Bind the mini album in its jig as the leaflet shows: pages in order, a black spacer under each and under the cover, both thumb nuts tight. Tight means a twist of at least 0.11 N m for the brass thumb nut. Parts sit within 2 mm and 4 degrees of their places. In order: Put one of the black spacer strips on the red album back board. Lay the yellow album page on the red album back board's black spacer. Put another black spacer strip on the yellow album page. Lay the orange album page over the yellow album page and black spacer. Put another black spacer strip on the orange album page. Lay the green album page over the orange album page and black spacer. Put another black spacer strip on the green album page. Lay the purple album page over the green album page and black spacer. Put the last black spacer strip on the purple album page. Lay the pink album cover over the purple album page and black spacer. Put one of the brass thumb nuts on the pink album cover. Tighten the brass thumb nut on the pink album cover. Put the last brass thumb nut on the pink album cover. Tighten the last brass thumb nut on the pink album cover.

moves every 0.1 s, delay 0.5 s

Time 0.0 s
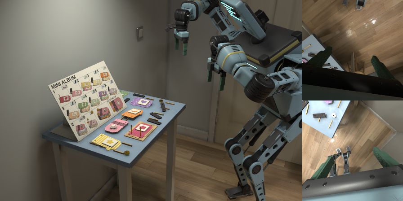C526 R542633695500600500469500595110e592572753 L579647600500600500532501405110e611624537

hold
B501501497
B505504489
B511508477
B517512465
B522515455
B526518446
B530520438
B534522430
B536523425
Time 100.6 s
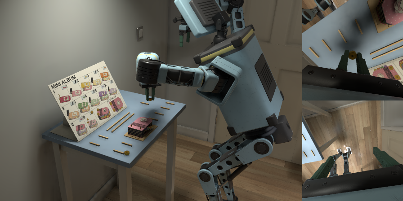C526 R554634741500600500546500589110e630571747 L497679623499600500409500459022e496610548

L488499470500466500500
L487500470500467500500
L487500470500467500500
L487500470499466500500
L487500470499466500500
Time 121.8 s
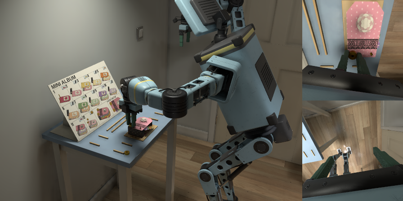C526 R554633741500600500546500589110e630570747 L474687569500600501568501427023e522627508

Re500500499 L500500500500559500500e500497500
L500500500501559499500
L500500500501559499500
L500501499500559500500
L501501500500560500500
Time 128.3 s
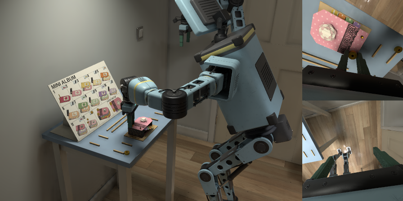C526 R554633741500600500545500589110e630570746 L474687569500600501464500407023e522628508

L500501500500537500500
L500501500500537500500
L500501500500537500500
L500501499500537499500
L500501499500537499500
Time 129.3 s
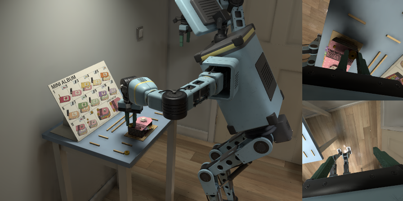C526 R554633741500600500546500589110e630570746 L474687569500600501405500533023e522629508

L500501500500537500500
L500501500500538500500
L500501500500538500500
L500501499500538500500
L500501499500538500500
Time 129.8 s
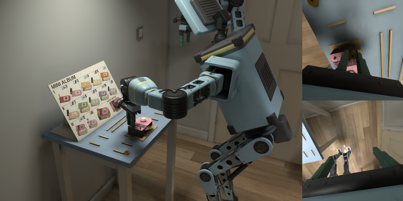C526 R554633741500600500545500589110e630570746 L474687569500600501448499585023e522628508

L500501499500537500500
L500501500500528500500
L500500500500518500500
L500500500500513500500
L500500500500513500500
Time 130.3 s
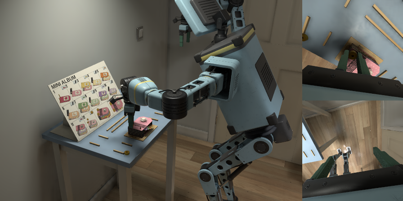C526 R554633741500600500546500589110e630570746 L474687569500600501514499599023e522629508

L500500500500496500500
hold
hold
hold
hold
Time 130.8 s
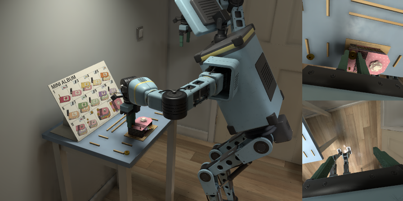C526 R554633741500600500545500589110e630570746 L474688569500600501552500586022e522629508

L500500500500499500514
L500500500500499500510
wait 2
L500500500500489500500
L500500500500467500500
L500500500500449500500
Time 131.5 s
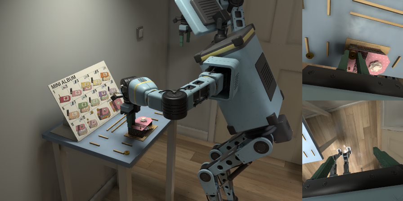C526 R554633741500600500545500589110e630570746 L475688569500600501547500588027e522629508

L500500500500442500500
L500500500500442500500
L500500500500442500500
L500500500499452500481
L500500500500474500500
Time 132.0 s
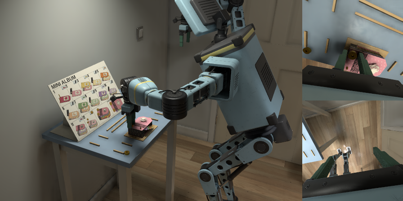C526 R554633741500600500545500589110e630570746 L475688569500600501527499596031e522629508

hold
hold
hold
hold
L500501500500511500500
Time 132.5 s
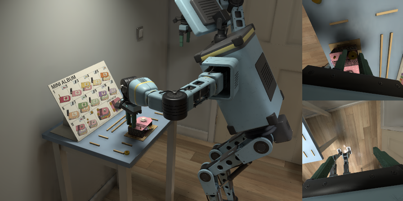C526 R554633741500600500545500589110e630570746 L475687569500600501432499573031e522630508

L500501500500523500500
L500501500500528500500
L500501499500526500500
L500500499500516500500
hold
L500500500499501500500
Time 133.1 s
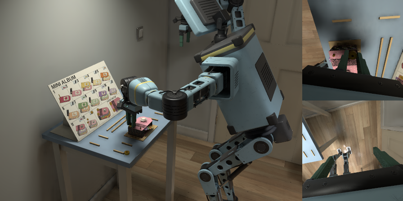C526 R554633741500600500546500589110e630570746 L474687569500600501431499572023e522630508

hold
hold
L500501500500520500500
L500501500500541500500
L500501500500549500500
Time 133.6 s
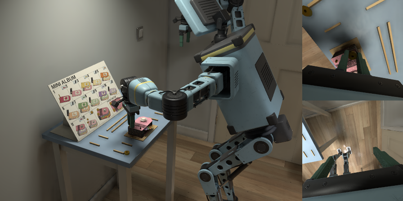C526 R554633741500600500545500589110e630570746 L474688569500600501460499591023e522630508

L500500500500498500500
hold
hold
hold
hold
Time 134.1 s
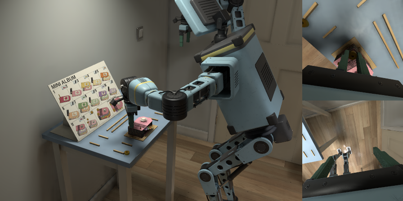C526 R554633741500600500545500589110e630570746 L474688569499600501488499599022e522630508

L500500500500510500500
L500500500500521500500
L500500500500527500500
L500500500500527500500
L500500500500517500500
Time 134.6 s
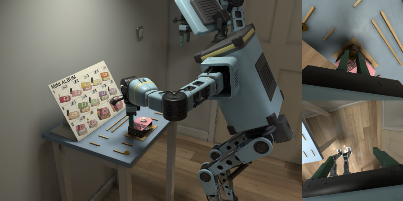C526 R554633741500600500545500589110e630570746 L474688569499600500487499599022e522630508

L500500499500507500500
hold
hold
L500500499500501500514
L500500500500501500512
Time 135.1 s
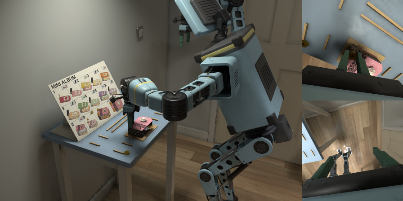C526 R554633741500600500545500589110e630570746 L474688569499600501522499597022e522630508

hold
L500500500
hold
hold
L500491500
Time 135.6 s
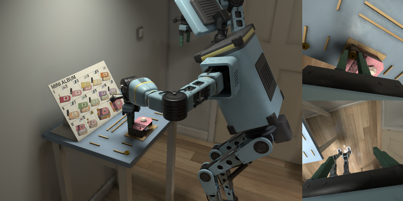C526 R554633741500600500545500589110e630570746 L474688569499600501525499597033e522630508

L500483499500498500500
L499482491500489500500
L499485483499479500500
L498491480499472500500
L498495481500468500500
L499498482500467500500
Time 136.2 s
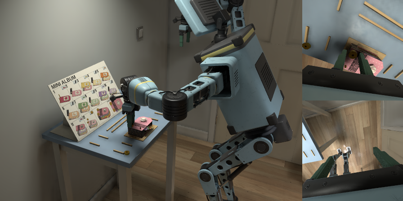C526 R554633741500600500545500589110e630570746 L474685569499600501525499597034e522630508

L499499482500467500500
L499499483500467500500
L498499482500467500500
L498499482500467500500
L499500482500467500500
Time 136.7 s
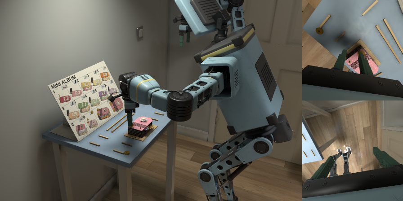C526 R554633741500600500545500589110e630570746 L473679560499600500480500598034e526629505

L499500483499467500500
L499500482499467500504
L498501482500467500500e507501495
L498502483500467500497e508501495
L499503482500467500500e508500495
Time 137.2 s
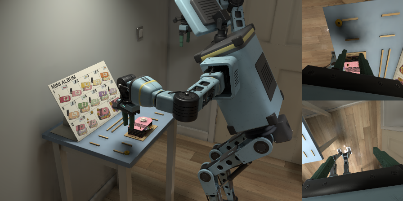C526 R554633741500600500545500589110e630570746 L473679551499600500427499568034e532627501

L499503483500467500500e508499495
L499505483500467500500e506501496
L499506484500467500500
L499508484500467500500
L499510485500467500500
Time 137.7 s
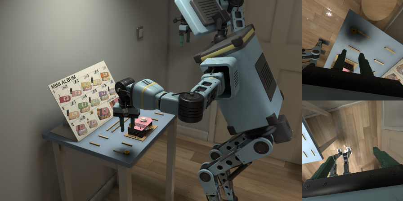C526 R554633741500600500546500589110e630570746 L472679541500600500401500514035e536627499

L499512487500467500500
L499515490500468501500
L499517493500476501500
L500517496500485500500
L500510498500493500500
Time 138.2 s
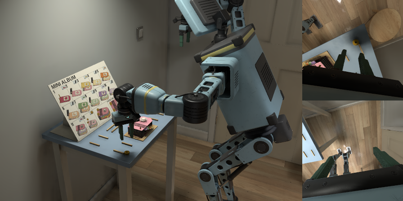C526 R554633741500600500545500589110e630570746 L472683533500600500411500454035e540627497

L500503500500498500500
hold
hold
hold
L501506501
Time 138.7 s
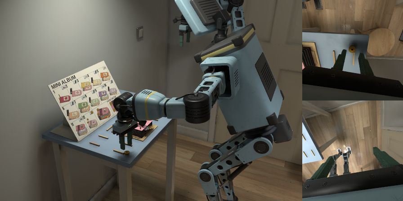C526 R554633741500600500545500589110e630570746 L471691528500600501440500420035e541626497

L502513501
L501516501
L500515500
L500513500
L501510500
L500505500
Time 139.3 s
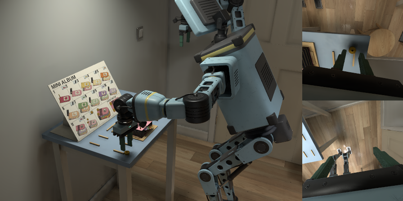C526 R554633741500600500545500589110e630570746 L472693529500600501440500420035e541626497

hold
hold
L500500500500500500477
hold
hold
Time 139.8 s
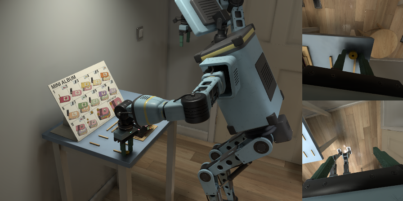C526 R554633741500600500545500589110e630570746 L472700529500600501440500420035e540627497

hold
hold
hold
L501492501500500500500
L501483501500498500500
L500473502500489500500
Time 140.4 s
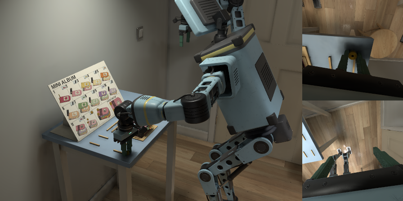C526 R554633741500600500545500589110e630570746 L471700529499600500440500420022e540627497

L501469504500478500500e504503497
L503469509500472500500e503502499
L505472514500469500500
L509478519500467499500
L511485524500467499500
L512491527500467500500
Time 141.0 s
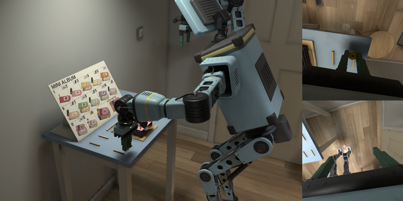C526 R554633741500600500546500589110e630570746 L472692529499600500450500414022e541626497

L512495529500467500500
L512498529501467500500
L513500530501467500500
L513503530500467500500
L512505528500469500500
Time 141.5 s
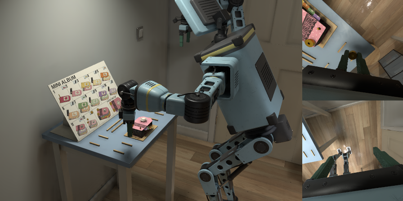C526 R554633741500600500546500589110e630570746 L476680539500600500506500400022e541626497

L510508522500478500500
L507509515501488500500
L504506507501495500500
L501502502
hold
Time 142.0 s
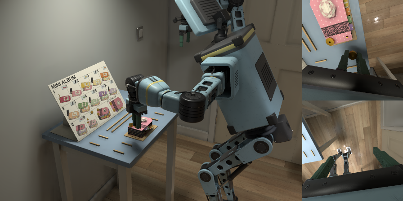C526 R554633741500600500545500589110e630570746 L483680554499600500561500421022e537626499

hold
L501502504
L502503507
L502504508
L501504507
L501504504
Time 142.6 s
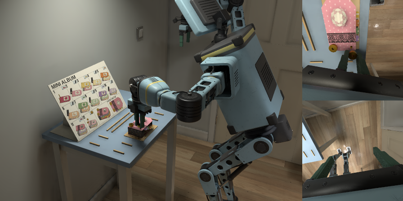C526 R554633741500600500545500589110e630570746 L485683560499600501574501432022e535627500

L500504501
L500504500
L500504500
L500504500
L500503500
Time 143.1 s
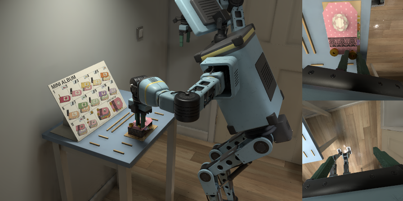C526 R554633741500600500545500589110e630570746 L486684563499600501574501432022e533627501

L500502500
hold
hold
L500501500500523500500
L500501500500547500500
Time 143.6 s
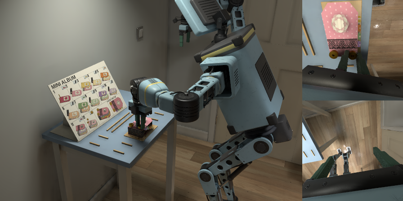C526 R554633741500600500545500589110e630570746 L486686563499600501574501432022e532628501

L500501500500557500500
L500501500500558500500
L500501500500557500500
L500501500500558500500
L500501500500558500500
L500501500500557500500
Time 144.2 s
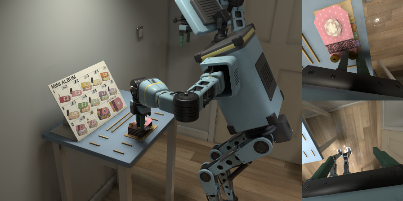C526 R554633741500600500545500589110e630570746 L486687563499600501548501412022e532628501

L500501500500557500500
L500501500500558500500
L500501500500557500500
L500501500500558500500
L500501500500558500500
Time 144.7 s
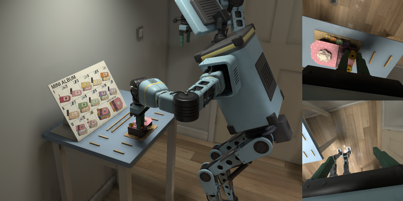C526 R554633741500600500545500589110e630570746 L486687563500600501446500416022e532627501

L500501500500557500500e501503500
L500501500500557500500
L500501500500557500500
L500501500500558500500
L500501500500558500500
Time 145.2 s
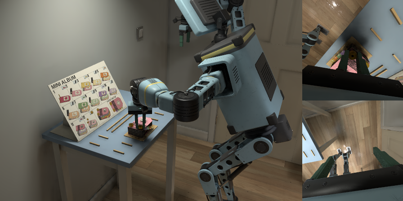C526 R554633741500600500545500589110e630570746 L486687563500600500400500506022e532627501

L500501500500558500500
L500501500500558500500
L500501500500557500500
L500501500500553500515
L500501500500536500510
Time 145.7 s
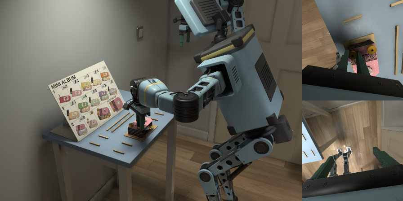C526 R554633741500600500546500589110e630570746 L486687563499600500456500590022e532628501

L500501500500513500500
L500500500500481500500
L500500500500454500500
L500500500500442500500
L500500500500440500500
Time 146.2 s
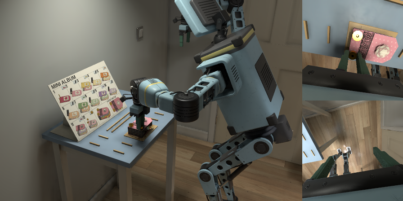C526 R554633741500600500545500589110e630570746 L486687563499600500556500583024e532628501

L500500500500441500500
L500500500500441500500
L500500500500440500500
L500500500500440500500
L500500500500441500500
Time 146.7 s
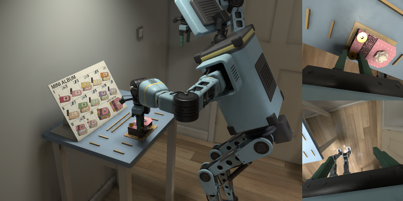C526 R554633741500600500545500589110e630570746 L486687563499600500517500599032e532628501

L500500500500441500500
L500500500500441500500
Re500500501 L500500500500440500500e500504500
L500500500500441500500
L499499500500434500500
